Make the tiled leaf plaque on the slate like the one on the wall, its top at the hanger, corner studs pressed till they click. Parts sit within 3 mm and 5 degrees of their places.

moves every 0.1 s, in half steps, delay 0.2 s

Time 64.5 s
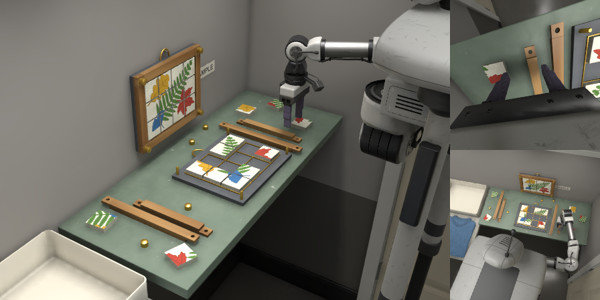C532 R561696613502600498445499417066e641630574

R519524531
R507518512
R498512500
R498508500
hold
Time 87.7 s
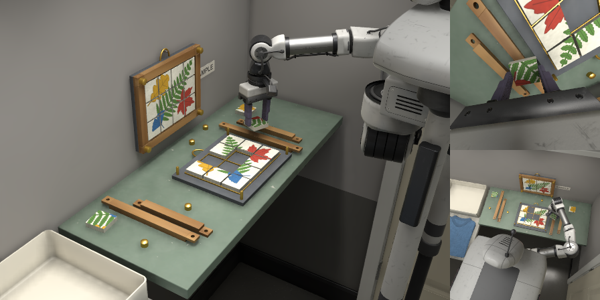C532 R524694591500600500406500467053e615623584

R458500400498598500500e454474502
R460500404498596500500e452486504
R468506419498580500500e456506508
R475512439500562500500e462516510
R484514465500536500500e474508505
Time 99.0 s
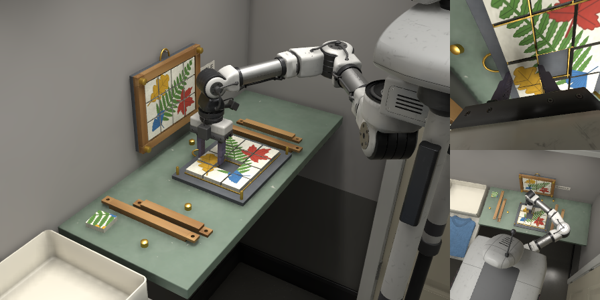C532 R493703560500600500585500447053e578638588

hold
hold
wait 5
R500490500
R500478500
R494466492
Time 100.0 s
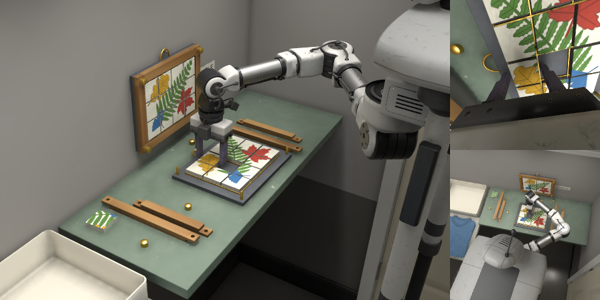C532 R493703560500600500585500447066e578637588

R481466481
R456476458500498500500
R431492435500496500500
R412498414500494500500
R404500406500494500500e384508459
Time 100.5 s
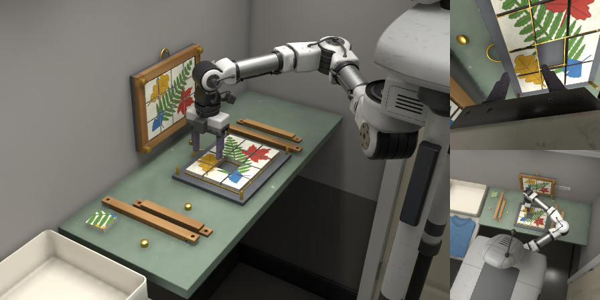C532 R485696552500600500586500448066e569634586

R400500402
R400500402500496500500
R400500400500494500500
R400500402498494502500
R398500402498494502500
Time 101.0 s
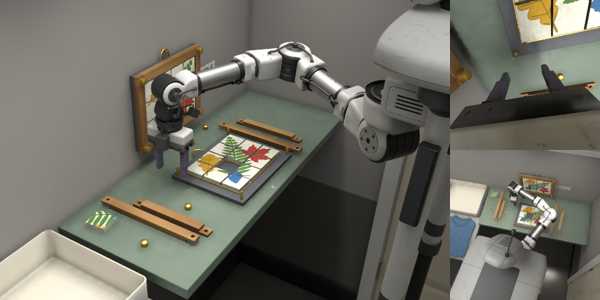C532 R463696530501600501588499452066e538635571

R398500402
R400500402500496502500
R406502410500496502500
R427510431500496502500
R448518452500496502500
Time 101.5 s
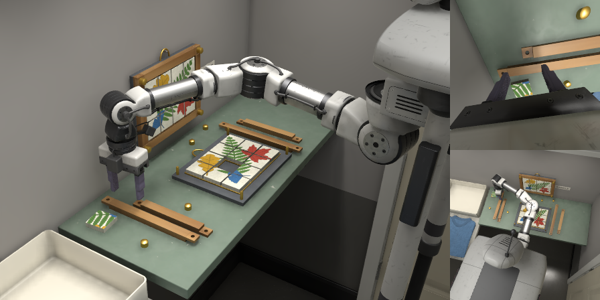C532 R437696505501600500590499455066e515637545

R473522477
R488518493
R498512502
R498508502
hold
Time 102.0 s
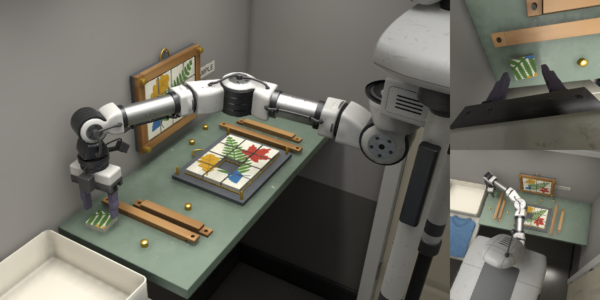C532 R428701496501600500591500458066e510640535

hold
hold
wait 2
R500508500
R500514500500502500500
R500520500
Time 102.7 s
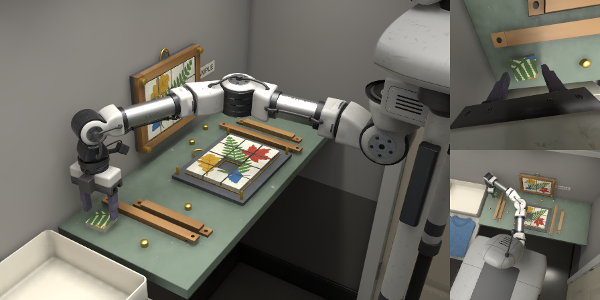C532 R428702496500600500590500457066e510640535

R500520500
R500516500
R500510500
hold
hold
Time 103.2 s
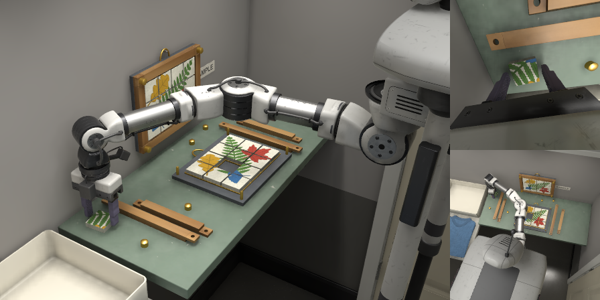C532 R428706496500600500590500457066e509643535

R498500500500500500477
hold
hold
hold
hold
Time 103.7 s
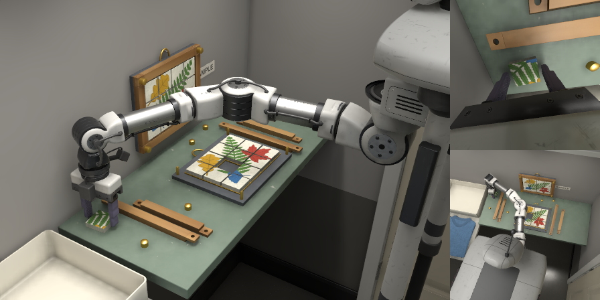C532 R428706496500600500590500457059e509643535

hold
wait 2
R500488500
R502472502500502500500
R512450509500508500500
R529438521500516500500
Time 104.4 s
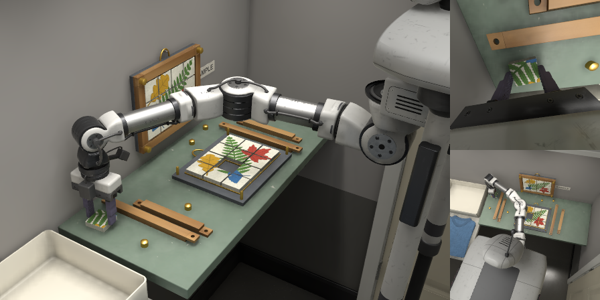C532 R428703496500600500590500456053e510641535

R558448541500534500500
R585470560500552498500
R603490576500564498500
R612498579500568498500e591488608
R616502581500572498500e599494602
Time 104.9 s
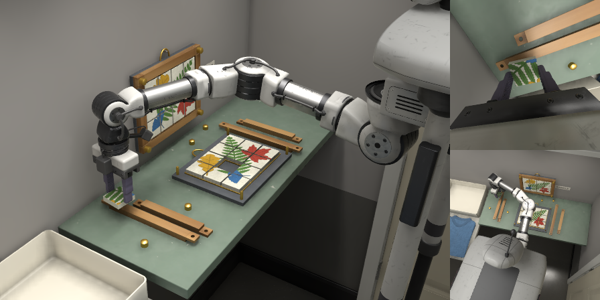C532 R444693508499600500570501429053e522634554

R618502583500572496500e606490591
R618502583500572496500
R618500583500572498500
R616500581500572498500
R616500583500572498500
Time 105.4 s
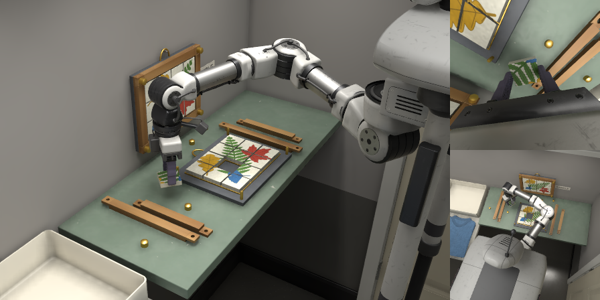C532 R473694529500600500516500401053e549631577

R616502583498572498500
R612502579498570498500
R593508566500558498500
R568514549500544498500
R539516528500524498500e546510506
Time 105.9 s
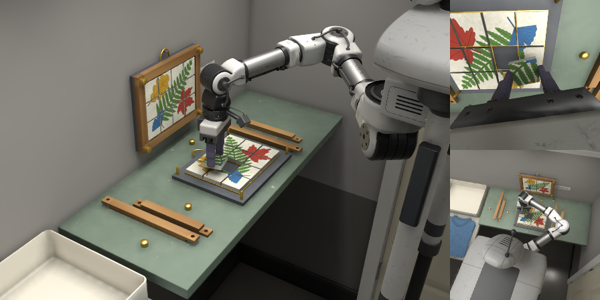C532 R500694548500600499457499410053e582627587

R517514513500510500500
R504512504
R500508500
R500504500
hold
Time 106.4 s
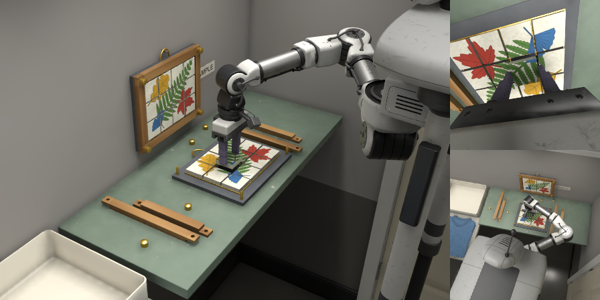C532 R506697552500600499447499415053e588629588

hold
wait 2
R500506498
R500512496
R500516496
R500514498
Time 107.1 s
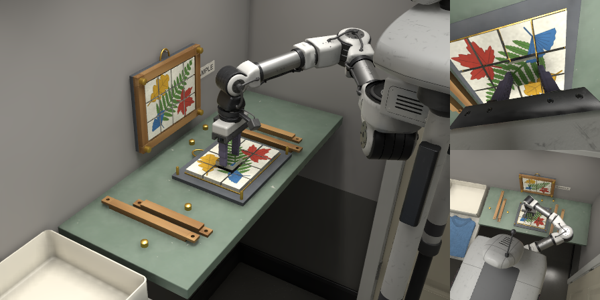C532 R506699552500600500447500415053e588629588

R500512500
hold
R498504500
hold
R500500500
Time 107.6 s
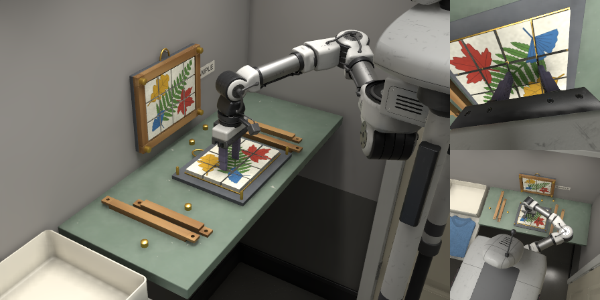C532 R506701552500600500447500415053e588630588

hold
R500500500500500500513
hold
hold
hold
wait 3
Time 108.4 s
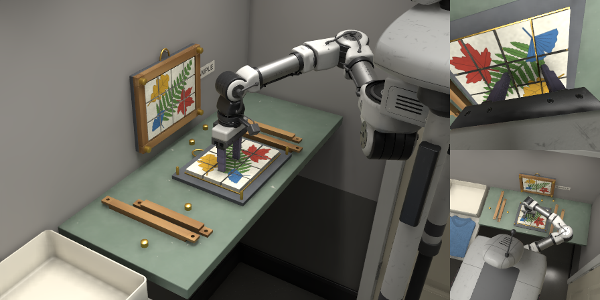C532 R506701552500600500447500415066e588630588

hold
R500490500
R500480498
R491476484
R477478467500500500464
R453486438
R436494413
R425500391
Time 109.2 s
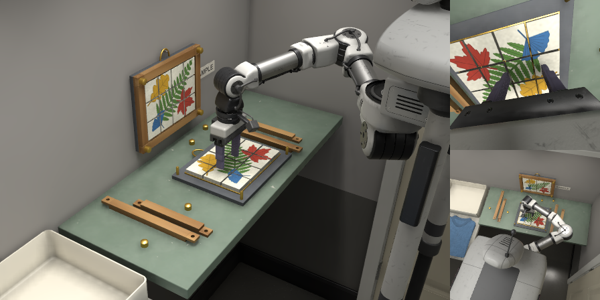C532 R502697547500600500447500415066e581627587

R419500385
R417498384500498500500
R419500385e375508441
R423500393
R432502405498500500500
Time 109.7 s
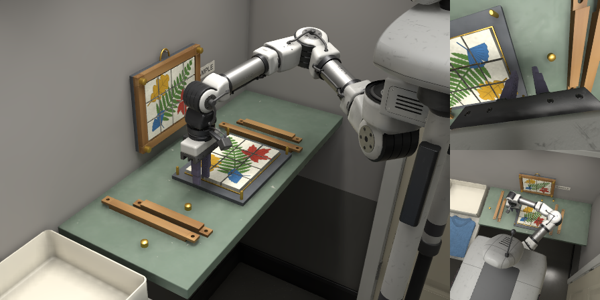C532 R483696520500600500448500415030e548627576

R451504432
R472510461
R487512487
R496512496
R500510500
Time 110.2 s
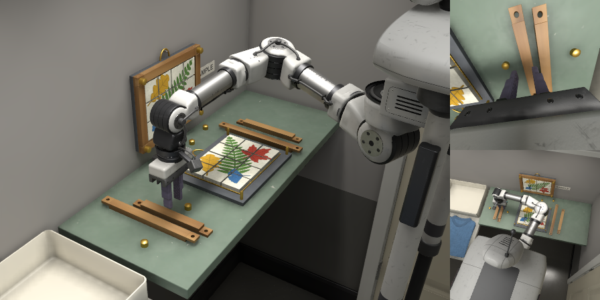C532 R470698501501600500448500414030e533629565

R502506500
hold
R500502500
hold
hold
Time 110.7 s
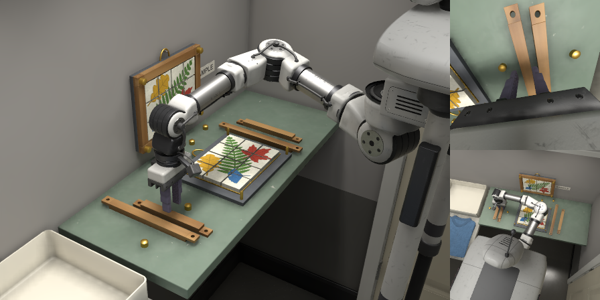C532 R470699501500600500448500414030e533630566

hold
R498508498
R498518498
R498526498
R498526498
R500520500
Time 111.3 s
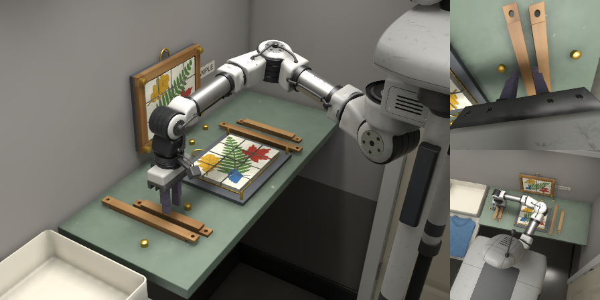C532 R470702501500600500448500414030e532631565

R500512500
hold
hold
R500500500500500500483
hold
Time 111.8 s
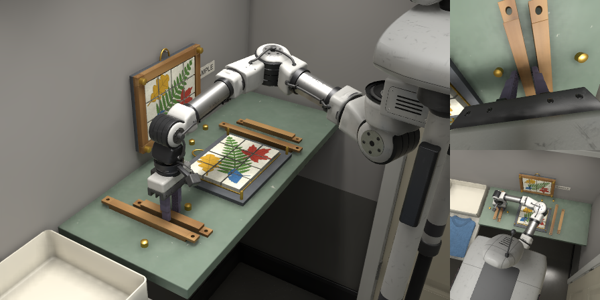C532 R470706501500600499448500414030e532633565

hold
hold
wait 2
R500490500
R502476500
R502450502
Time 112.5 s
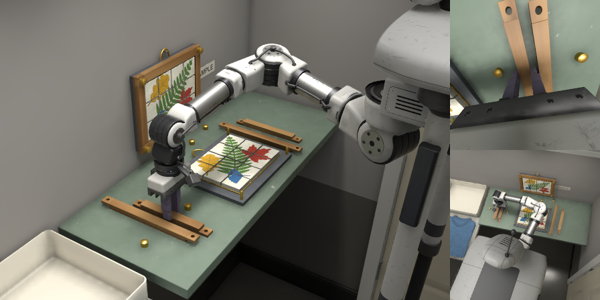C532 R470706501500600499448500414023e532632565

R506434508
R521440527
R538462550
R557484576
R572494593500502500500
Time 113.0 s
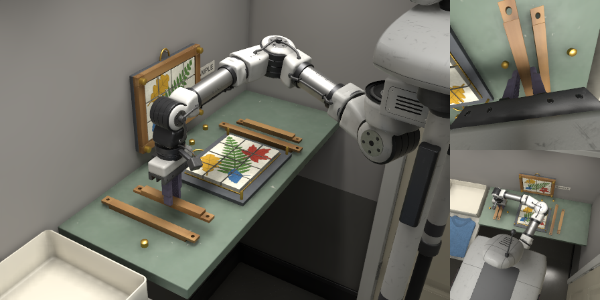C532 R472693504500600500448500414023e538626569

R576498599e607502559
R570500591
R551506568
R532508543
R515508519
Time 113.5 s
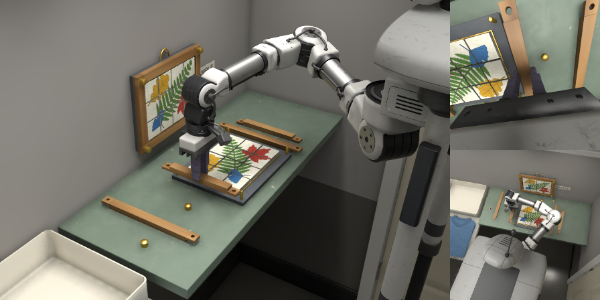C532 R489692527500600499447499415023e563626582

R504508506
R500506500
R498506498
hold
R500502500
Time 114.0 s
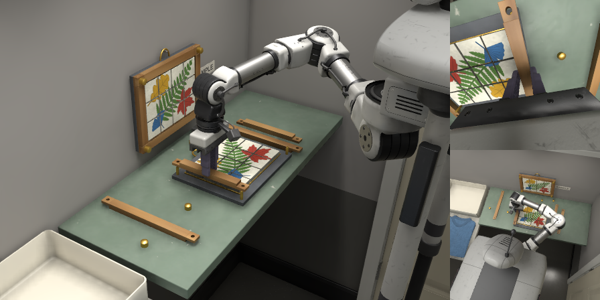C532 R492694531500600499448500415023e565626584

hold
hold
hold
R498502500
R498504500
R498506500
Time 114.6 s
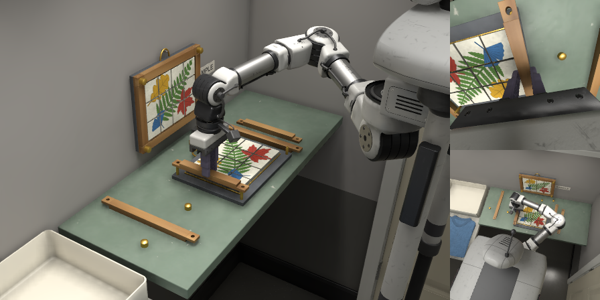C532 R492694531500600499447500415023e565627584

R500510500
R500512500
R500512500
R500512500
R500512500
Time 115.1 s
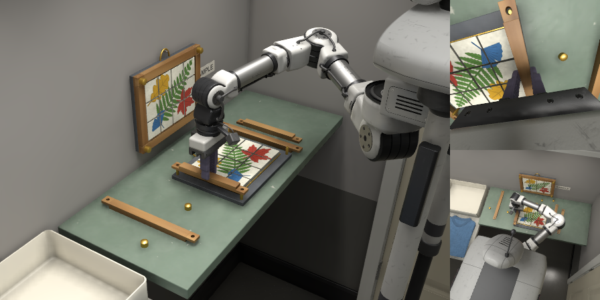C532 R492697531500600499447499415023e565628584

R500512500
R500512500
R500512500
R500512500
R500510500
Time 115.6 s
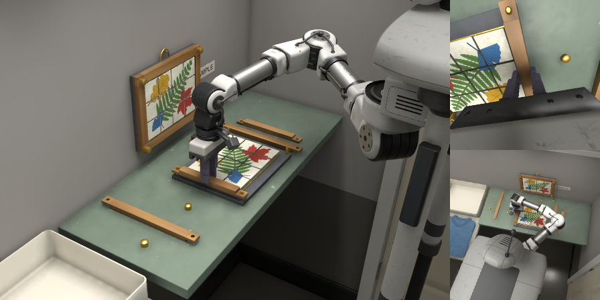C532 R492700531500600499447500415023e564629584

hold
hold
hold
R500500500500500500513
hold
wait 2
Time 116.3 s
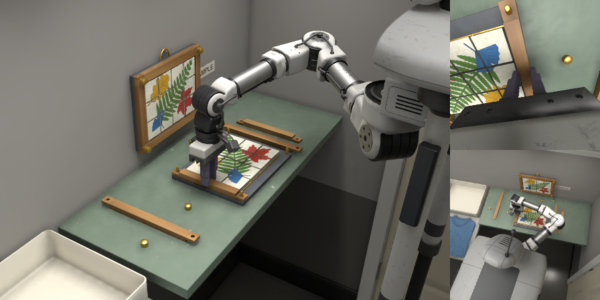C532 R492701531500600499448500415023e564630584

hold
hold
R500490500
R502480502
R511474516
R521476533
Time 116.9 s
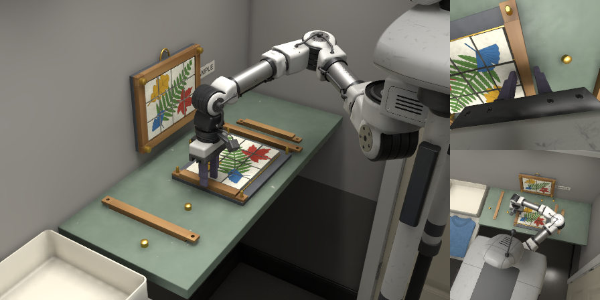C532 R492699531500600499447500415036e565629584

R539484566
R554494594
R565500613500502500500
R569500619
R571500621
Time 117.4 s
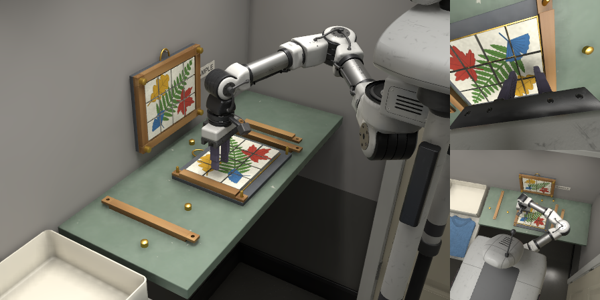C532 R502696549500600499447499415036e584628588

R571500621
R571500621502502500500e600516492
R571500621e588516488
R569500621e577510485
R569500621
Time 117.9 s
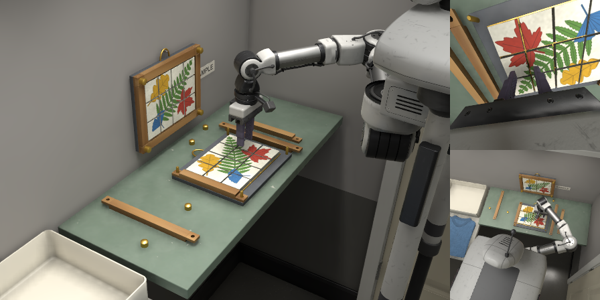C532 R521696580500600499446499416036e611631587

R567500617
R563500607500502500500
R548506580
R530514551
R511516524502500500500
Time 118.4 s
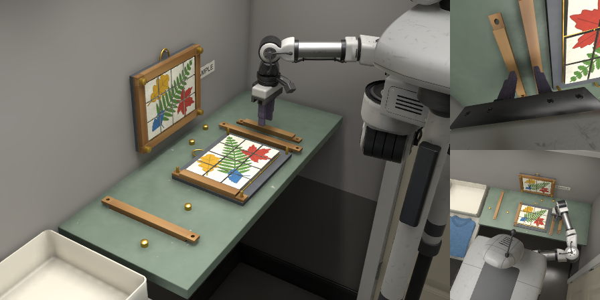C532 R537696607500600499445499416036e624632583

R502514508
R500510500
R500508500
hold
hold
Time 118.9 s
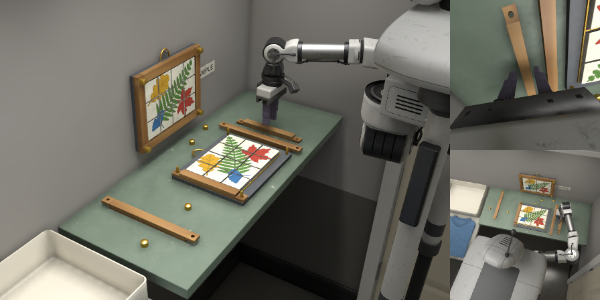C532 R538700610500600500445500416036e624634583

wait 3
R492502504
R484504509
R486510507
R494516502
R500522500
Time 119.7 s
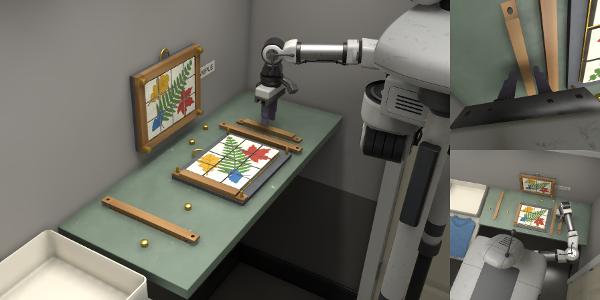C532 R536700611500600500445500416036e622635584

R500524500
R500520500
R500512500
hold
R500502500
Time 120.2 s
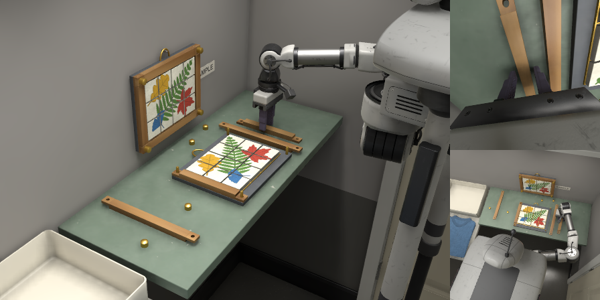C532 R536705611500600500445500416036e622637585

R500500500500500500477
hold
hold
hold
hold
hold
